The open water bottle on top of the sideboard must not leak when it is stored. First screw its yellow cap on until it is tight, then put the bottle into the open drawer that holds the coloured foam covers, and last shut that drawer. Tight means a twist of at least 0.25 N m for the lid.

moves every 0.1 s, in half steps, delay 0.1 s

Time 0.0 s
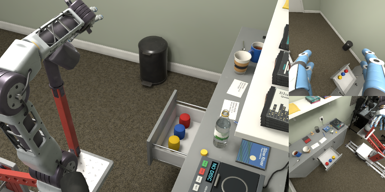C544 R433679543484562577581464546126t518426647i518574647m482574647r482426647e406640409

hold
R512508500498496492500t500504500i500496500m500496500r500504500
R530518496494492478500t500507500i500493500m500493500r500507500
R550528494487486463500t500510500i500490500m500490500r500510500
R564534490482480455500t500510500i500490500m500490500r500510500
R578540486479478450500t500509500i500490500m500490500r500510500
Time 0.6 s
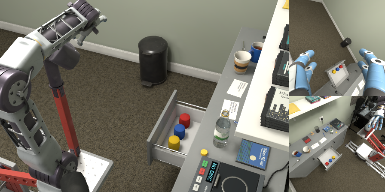C544 R441684542490569572569453555113t518435647i518565647m482565647r482435647e407639411

R586540481474476445500t500506500i500490500m500490500r500510500
R593536477472472445500t500505500i500489500m500489500r500511500
R597534475468472447500t500505500i500489500m500489500r500511500
R599530467468474450500t500507500i500489500m500489500r500511500
R599524462469476456500t500508500i500489500m500489500r500511500
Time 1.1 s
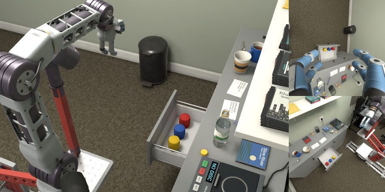C544 R465694536512584553526446580087t518446647i518549647m482549647r482451647e410638420

R598514453473480463500t500508500i500489500m500489500r500511500
R594508446477484469500t500508500i500489500m500489500r500511500
R592506440480488475500t500508500i500488500m500488500r500512500
R589506435483490480500t500508500i500489500m500489500r500511500
R589512435485490483500t500509500i500494500m500494500r500506500
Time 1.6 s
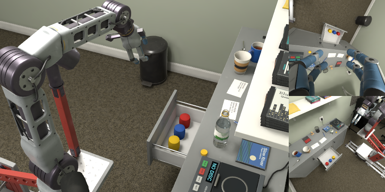C544 R491697522529588538497461592057t518459647i518532647m482532647r482468647e413638425

R590524439484488484500t500510500i500496500m500496500r500504500
R586544453482484485500t500511500
R581562468483480487500t500505499i500491498m500491498r500509498
R578578482484478489500t500514495i500477492m500477492r500523492
R570586488484478489500t500502500i500501500m500501500r500499500
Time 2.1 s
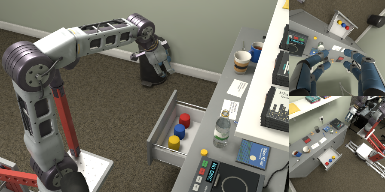C544 R514708509535589530479476595035t518472646i518523646m482523646r482477646e419638430

R563590493483478491500
R559592490483476491500
R556596485484476493500
R553596480486476492500
R551598476486476492500
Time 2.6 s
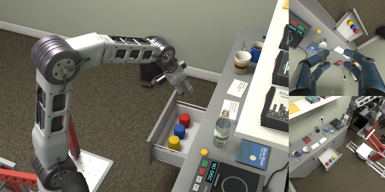C544 R531733506536590525457493590036t518474647i518526647m482526647r482474647e434641440

R546598472484476493500
R543598470484476493500
R539598467485476495500
R535600465484476496500
R532600464483474499500
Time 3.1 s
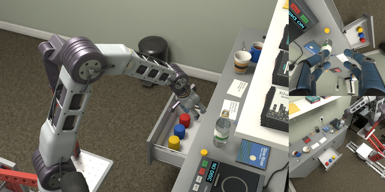C544 R543760498535591520437507578036t518474647i518526647m482526647r482474647e451647447

R533600466481474504500
R534600468480474510500
R536598471476472522500
R537596476474472534500
R531590482478478537500
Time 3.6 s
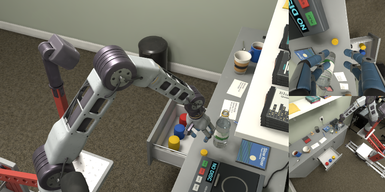C544 R551786489520597509419511557036t518474647i518526647m482526647r482474647e472660453

R519582489485486530500
R509568495490492518500
R503554498495496508500
R500534500499500503500
hold
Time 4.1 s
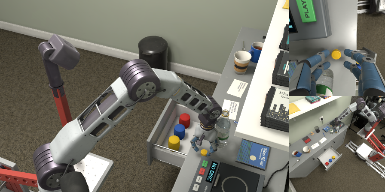C544 R554805487500600500412500548036t518474647i518526647m482526647r482474647e490678458

hold
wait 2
R500500500
R503504501
R504508500
R503512498
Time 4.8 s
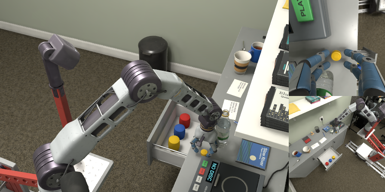C544 R555806487500600500412500548036t518474647i518526647m482526647r482474647e491680459

R502512499
R500512500
R500512500
R500512500
R500512500
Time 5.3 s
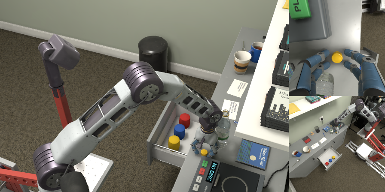C544 R555809486500600500412500548036t518474647i518526647m482526647r482474647e492682459

R500500500
hold
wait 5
R500498500
Ri500499500
hold
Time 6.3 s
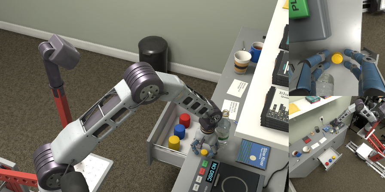C544 R555809486500600500412500548037t518474647i518527647m482526647r482474647e492682459

hold
R499500498t500504500i500497500m500496500r500504500
R497500495t500506500i500495500m500495500r500505500
Ri500495500m500495500r500505500
Rt500506500i500495500m500495500r500505500
Rt500505500i500495500m500495500r500505500
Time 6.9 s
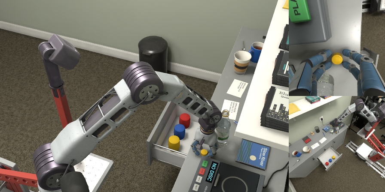C544 R555809486500600500412500548026t518480647i518521647m482522647r482478647e492681459

Rt500505500i500495500m500495500r500505500
Rt500505500i500495500m500495500r500505500
Rt500505500i500495500m500495500r500505500
Rt500505500i500495500m500495500r500505500
Rt500505500i500495500m500494500r500505500
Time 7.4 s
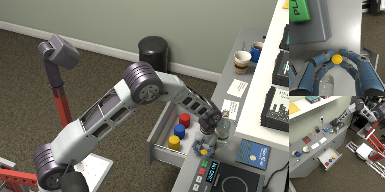C544 R555809486500600500412500548011t518488647i518514647m482515647r482485647e492681459

Rt500506500i500495500m500499500r500501500
Rt500503498i500496498m500495498r500505498
Rt500505497i500491496m500490496r500510496
Rt500508495i500487493m500484493r500515493
Rt500509496
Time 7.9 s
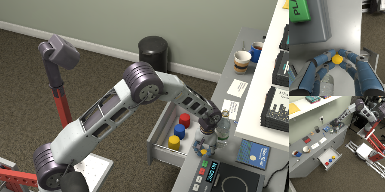C544 R555809486500600500412500548005t519490646i518511646m482513647r482488646e492681459

Ri500488495r500512495
R500490500t499507497i500490496m500489496r500511496
R500472500501498497500m500490496r500510496
R503454501501498495500t499506497i500491496
R503440501501496495500i500491497m500491496
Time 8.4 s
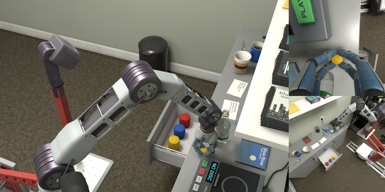C544 R555805486501600501412501547002t519492646i518510645m482511646r482489646e491679458

R504424502502490492500t499505498r500509496
R507410503503482489500i500492497
R505402501504478488500
R503398501503474486500
R501396502502472485500
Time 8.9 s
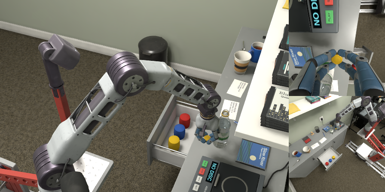C544 R556783486510599504407508535003t519491646i518510646m482511646r482489646e481667454

R500396500501474483500
R497398499501474483500
R496398500501472483500
R506406510500470484500
R521416523498472485500
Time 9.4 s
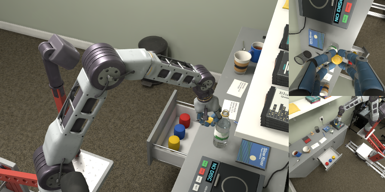C544 R556755487524596510403523510003t519491646i518510646m482511646r482489646e465654447

R535438535498474485500
R541456541499478487500
R538474540499482491500
R532480534499486494500
R520488521500490496500
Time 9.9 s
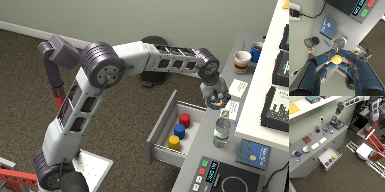C544 R565742496532594515406534490003t519491646i518510646m482511646r482489646e464654449

R508494509
R501496502501500497500
hold
hold
R506514499
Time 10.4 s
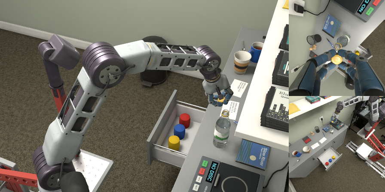C544 R567741498534593516407536487003t519491646i518510646m482511646r482489646e465655450

R511526498500502500500
R512538497
R511540498
R513542502
R511536503
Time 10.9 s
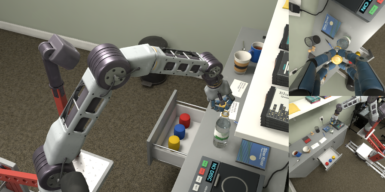C544 R570749498534593515407536488003t519491646i518510646m482511646r482489646e468657451

R511532503
R509524504
R508518505
R504512502
R505504501
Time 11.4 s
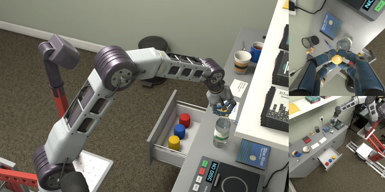C544 R572756499534593515407536488003t519491646i518510646m482511646r482489646e472660453

R507502503
R509500504498500504500
R510500506496500509500
R510500506492500519500
R509500504489500528500
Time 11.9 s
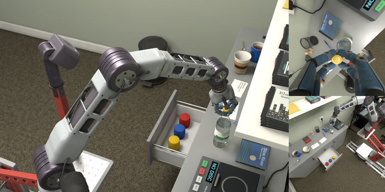C544 R574756500529595513406531487002t519491646i518510646m482511646r482489646e475663454

R509502504486500532500
R507504503485500530500
R504504502486500527500
R501506502490500522500
R500506500496500512500
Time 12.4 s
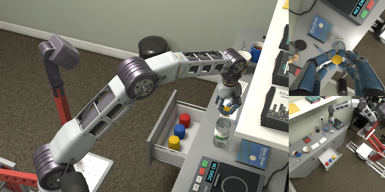C544 R575757500503600501401504485002t519491646i518510646m482511646r482489646e488677460

R499504498
hold
hold
hold
R500502500500502500500
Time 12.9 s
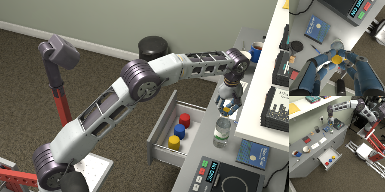C544 R575757500500600500401500485002t519491646i518510646m482511646r482489646e490680461

R500504500500504500500
R500508500500516500500
R500508500500532500500
R501508502500550500500
R501508502500568500500
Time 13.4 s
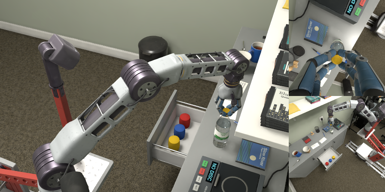C544 R575758500500600500400500502002t519492646i518510646m482511646r482489646e490680461

R500508500500580500500
R499508498500584500500
R500508500500586500500
R502508499501586502500
R502508499501586502500
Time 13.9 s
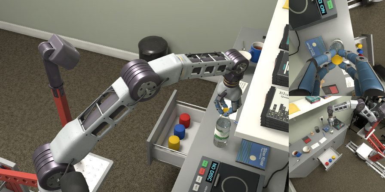C544 R575759500501600500427500569002t519492646i518510645m482511646r482489645e490680461

R501506497500586500500
R500508500500584500500
R500506500500584500500
R500506500500586500500
R499508498500586500500
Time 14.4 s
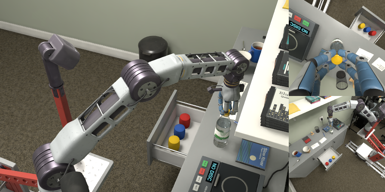C544 R575759500500600500497500600002t519492646i518510645m482511646r482489645e491681461

R501508497500584500500
R502506499501584502500
R500508500501586502500
R499508498500586500500
R499506498500586500500
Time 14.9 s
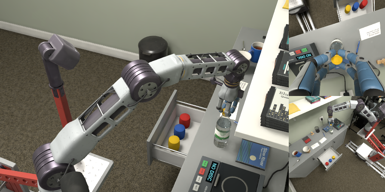C544 R575759500500600500568500573002t519492646i518510645m482511646r482489645e491681461

R500506500500584500500
R500508500500584500500
R500508500500586500500
R499508498500586500500
R499508498501584502500
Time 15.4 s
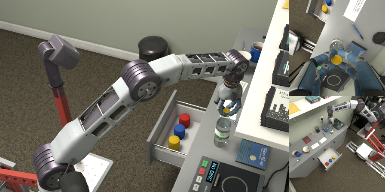C544 R575759500501600500600499504002t519492646i518510645m482511646r482489645e491681461

R499506498501584502500
R500508500498586501500
R498508501498586501500
R500508500500586500500
R499508498500566500500
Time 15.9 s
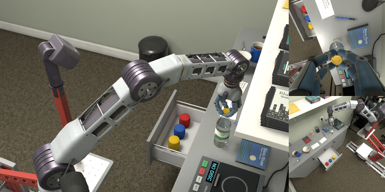C544 R575759500500600500574500433002t519492646i518510645m482511646r482489645e491681461

R500506500500532500500
R498506501500510500500
hold
hold
R499508498t499500499i500497498m500496498r500504498
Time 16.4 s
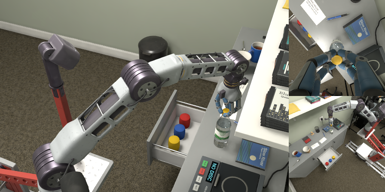C544 R575759500501600500557500418002t519492646i518510646m482511646r482490645e491680461

R499510498t499483502i500514502m500513502r500486502
R500512500t499468502i500534502m500533502r500467502
R500514500t499464502i500540501m500538501r500461501
R500508500t500473499m500529499
R500506500
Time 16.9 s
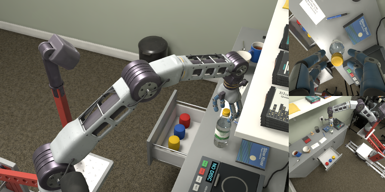C544 R575761500500600500557500418067t518459648i518542648m482542648r482458648e491681461

R500508500500496500500m500505499
R500510500500494500500
R500514500500490500500t500499500
R500516500500484500500
R500518500500476500500
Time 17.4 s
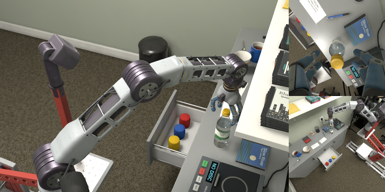C544 R575764500500600500562500422085t518449647i518551646m482551646r482449646e491681461

R500522500500472500500
R500524500500468500500
R500526500500466500500
R500528500500466500500
R500530500500466500500
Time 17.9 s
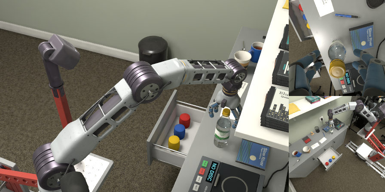C544 R575770500500600500582500442086t518449647i518551646m482551646r482449646e492683462

R500530500500470500500
R500530500500474500500
R500528500500482500500
R500526500500488500500
R500524500
